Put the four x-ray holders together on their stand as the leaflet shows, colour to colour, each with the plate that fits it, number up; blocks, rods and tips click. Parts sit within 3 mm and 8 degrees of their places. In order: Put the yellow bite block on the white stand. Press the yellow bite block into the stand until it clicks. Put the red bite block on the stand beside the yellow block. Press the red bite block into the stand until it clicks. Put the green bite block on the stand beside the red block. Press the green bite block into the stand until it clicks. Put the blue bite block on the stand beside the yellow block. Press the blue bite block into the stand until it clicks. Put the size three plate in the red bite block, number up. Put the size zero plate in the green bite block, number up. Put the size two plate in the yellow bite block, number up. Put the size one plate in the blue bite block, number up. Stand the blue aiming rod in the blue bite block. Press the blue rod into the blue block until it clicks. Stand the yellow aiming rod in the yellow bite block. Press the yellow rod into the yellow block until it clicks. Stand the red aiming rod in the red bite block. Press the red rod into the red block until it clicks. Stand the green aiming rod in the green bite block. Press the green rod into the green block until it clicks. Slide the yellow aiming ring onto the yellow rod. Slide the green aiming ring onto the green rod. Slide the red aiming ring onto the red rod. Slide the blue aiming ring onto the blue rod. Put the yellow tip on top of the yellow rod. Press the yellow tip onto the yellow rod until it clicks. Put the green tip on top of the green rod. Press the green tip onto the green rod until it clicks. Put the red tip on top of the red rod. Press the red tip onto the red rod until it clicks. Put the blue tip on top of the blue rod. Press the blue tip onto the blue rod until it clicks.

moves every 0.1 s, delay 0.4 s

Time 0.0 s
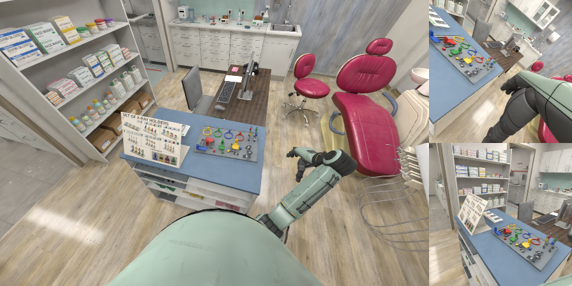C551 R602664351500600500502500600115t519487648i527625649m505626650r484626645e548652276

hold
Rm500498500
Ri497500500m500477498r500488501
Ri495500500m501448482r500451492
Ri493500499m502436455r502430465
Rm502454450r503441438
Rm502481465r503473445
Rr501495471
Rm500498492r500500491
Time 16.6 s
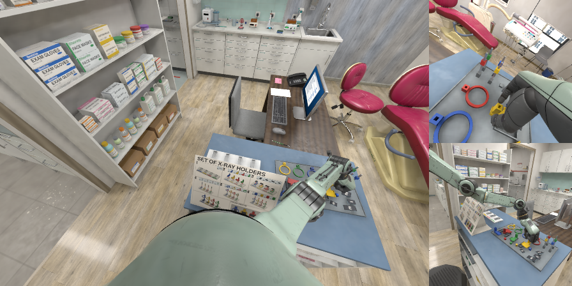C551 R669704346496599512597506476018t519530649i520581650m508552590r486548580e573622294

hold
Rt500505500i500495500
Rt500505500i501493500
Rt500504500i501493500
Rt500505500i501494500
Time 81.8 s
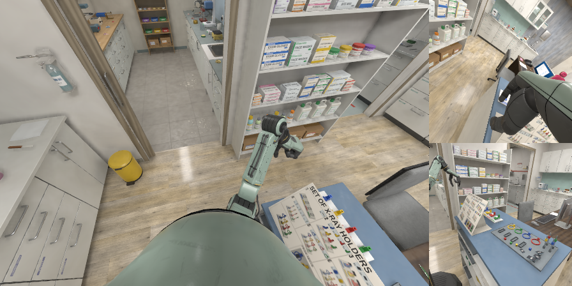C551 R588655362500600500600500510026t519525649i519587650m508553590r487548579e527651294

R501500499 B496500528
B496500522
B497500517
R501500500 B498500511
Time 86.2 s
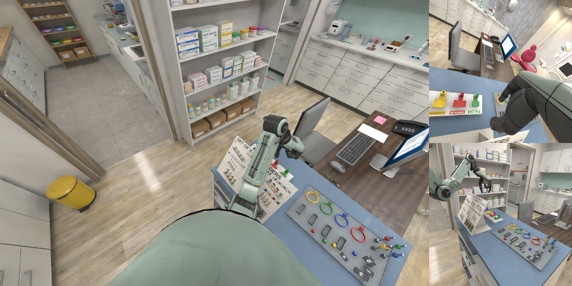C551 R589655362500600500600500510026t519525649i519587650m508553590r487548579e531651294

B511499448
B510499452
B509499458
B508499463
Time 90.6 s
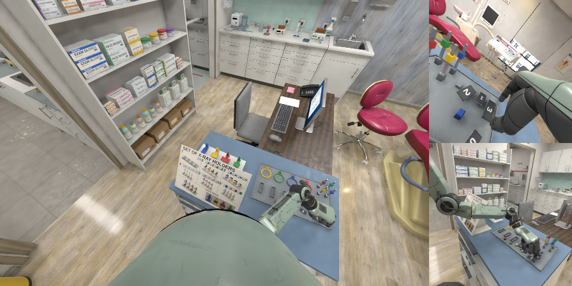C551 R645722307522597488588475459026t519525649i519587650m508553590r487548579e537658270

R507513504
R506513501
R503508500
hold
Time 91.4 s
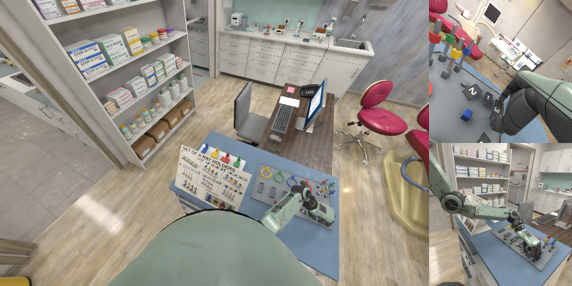C551 R647728308520597489589477460026t519525648i519587650m508553590r487548579e541656272

Rt501504501
Rt501505500i501493500
Rt501507500i501494500
Ri501494500
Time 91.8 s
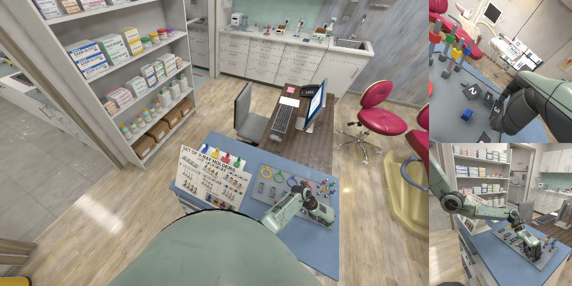C551 R647728308520597489589477460025t519525648i520586650m508553590r487548579e541656272

Rt501502499i500498499
Rt501507498i501494498m500499499r500500499
Rt501512497i501489497m500499496r500500497
Rt501515497i502485496r500500496
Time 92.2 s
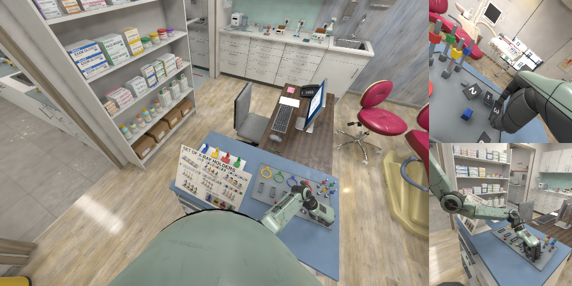C551 R648727308520597489589477460019t519528649i521578651m508553590r487548579e541656272

Rm500500496
Rm500500496r500500497
Rm500500496r500500497
hold
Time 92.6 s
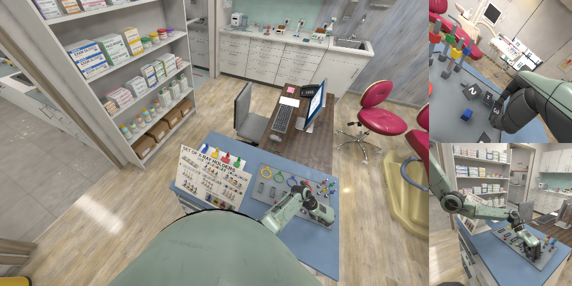C551 R648728308521597489589477460019t519528649i521578650m508552586r487548577e541656272

Rm500500496r500501497
R499501500
R497495501500499501500m500500496r500501497
R494488504500496501500
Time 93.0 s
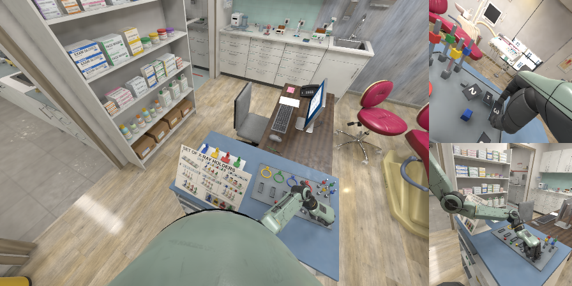C551 R648727308521597489589477460019t519528649i521578650m508552582r487548573e541656272

R489485510500487501500m500501498r500501497
R483486515501477501500
R480488519501472502500
R479489521501470502500m500501499r500501499
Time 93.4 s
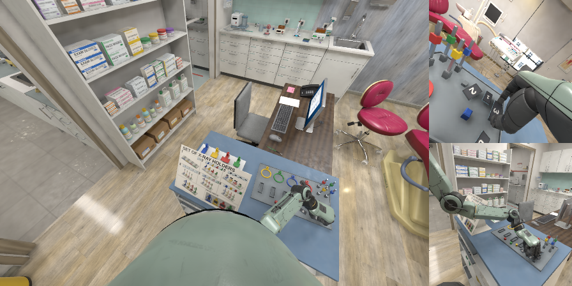C551 R646725309520597490590478462019t519528649i521578650m509552578r487550570e539657271

R479490522501470502500
R479492522501471502500
R479492522501472502500
R478492523500472502500
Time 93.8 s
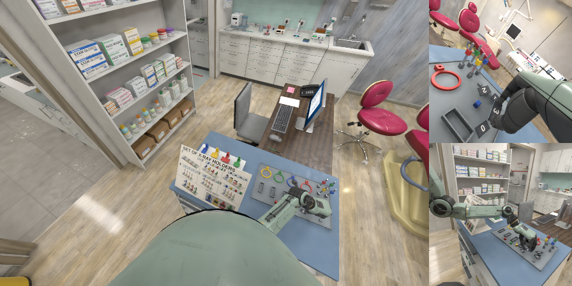C551 R638720318520598498598480499019t519528649i521578650m508554576r487551568e529663263

R477493523500472503500
R476493524500471503500
R474493526500470503500
R471493528500469503500
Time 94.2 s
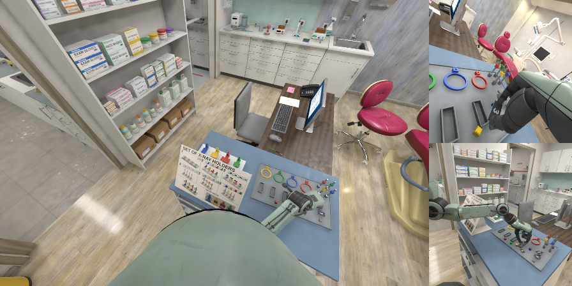C551 R628716327516599505590483541019t519528649i521578650m508554576r487551567e523664258

R468493530499468503500
R466493531499468502500
R465493532499468502500
R464494532498469503500
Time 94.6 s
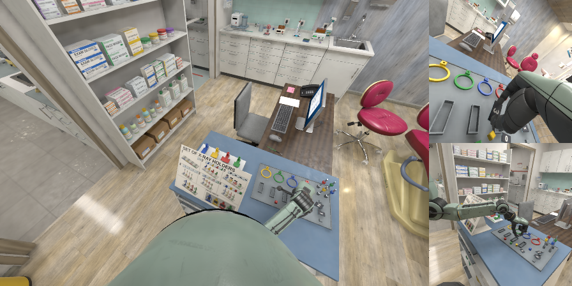C551 R616713338510599509564487576019t519528649i521578650m508554576r487551567e524664258

R462494533498469503500
R461494533498470502500
R459494533498471501500
R457495533498472501500
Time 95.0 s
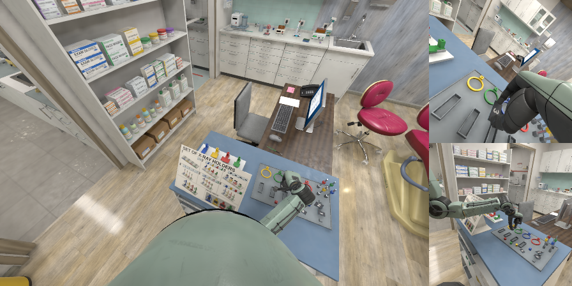C551 R600710352503600509522491597019t519528649i521578650m508554576r487551567e529662263

R455496533498472502500
R454496534498473501500
R454497534499475501500
R452498533499476501500
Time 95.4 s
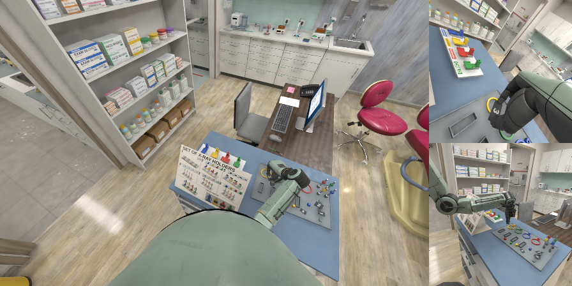C551 R582708366500600506478494597019t519528649i521578650m508554576r487551567e533659273

R450498532499477500500
R449500531499479500500
R448502531499481500500
R448505530499482500500
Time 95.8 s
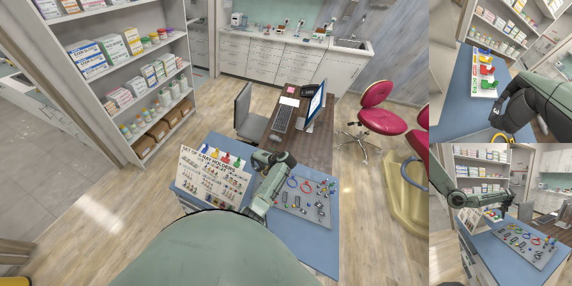C551 R561707380498600503443497582019t519528649i521578650m508554576r487551567e534653286

R448508529499484499500
R452514525500487499500
R459520520500490500500
R474521512500495501500
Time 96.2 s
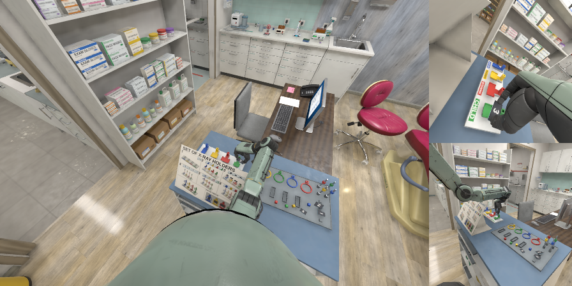C551 R539708393498600500421499561019t519528649i521578650m508554576r487551567e531646301

R488519505501498500500
R497513501
hold
hold
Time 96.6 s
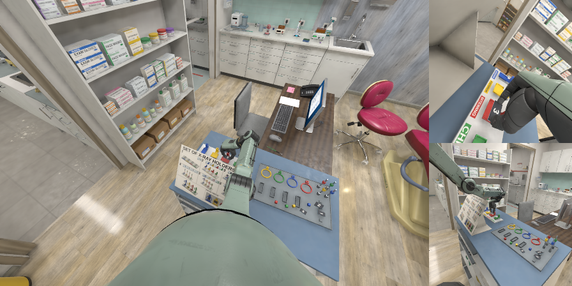C551 R522716401499600498413500548019t519528649i521578650m508554576r487551567e526638313

hold
R500504499500500501500
R500506499
R500506500
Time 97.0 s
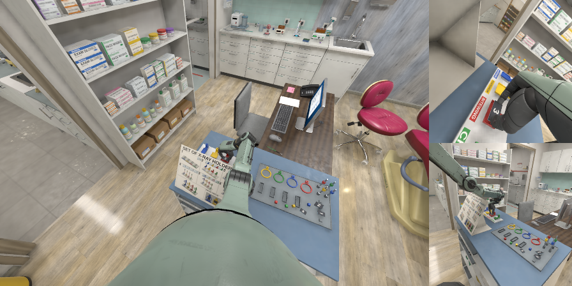C551 R520719402500600499412500548019t519528649i521578650m508554576r487551567e526637314

R500505501
R500503500
hold
hold
